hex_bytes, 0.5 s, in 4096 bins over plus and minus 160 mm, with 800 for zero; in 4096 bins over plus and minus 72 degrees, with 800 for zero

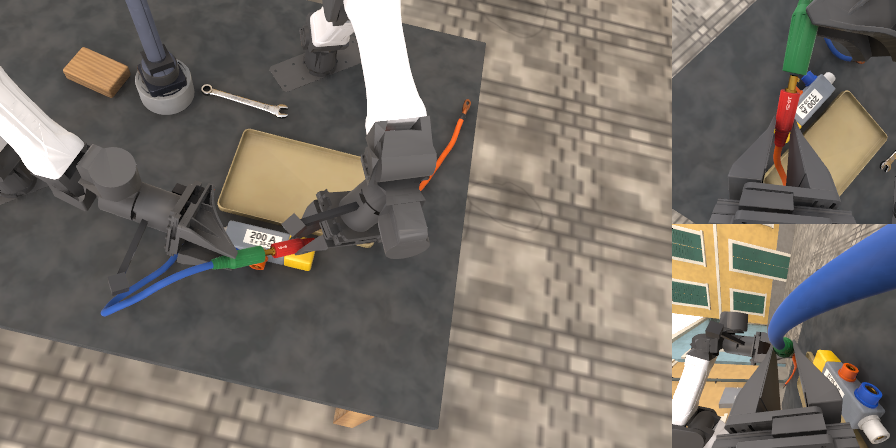R -82 716 262, 95 12 -28, -22 92 -33, 23. L 18 747 300, -46 88 -12, -36 -7 93, 21. Camera 867, 9 91 41, 100 -10 0

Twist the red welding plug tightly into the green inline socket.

7F580C8068037F5803D218647FC80C7F78087F5DBA
